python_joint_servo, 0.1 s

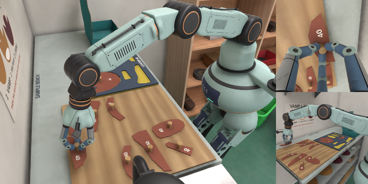R joints -19 61 40 -3 60 58, 695 245 78, 21 7 -98, 77 -63 12, 13, tips 0 -13 146, 13 8 146, -12 8 146. Torso joints 288. Base. Camera 645 751 621, -23 -78 -59, -96 28 -1
arm.servo_j([-0.333, 1.065, 0.695, -0.047, 1.042, 1.020])
arm.gripper.move(0.013)
arm.move_thumb(0.000, -0.013, 0.146)
arm.move_index(0.013, 0.008, 0.146)
arm.move_middle(-0.012, 0.008, 0.146)
torso.move(0.288)
base.move(0.000, 0.000, 0.000)

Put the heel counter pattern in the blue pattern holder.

arm.servo_j([-0.333, 1.067, 0.690, -0.047, 1.044, 1.020])
arm.gripper.move(0.000)
arm.move_thumb(0.000, -0.004, 0.142)
arm.move_index(0.001, 0.002, 0.139)
arm.move_middle(-0.001, 0.001, 0.140)
base.move(0.002, -0.029, 0.000)
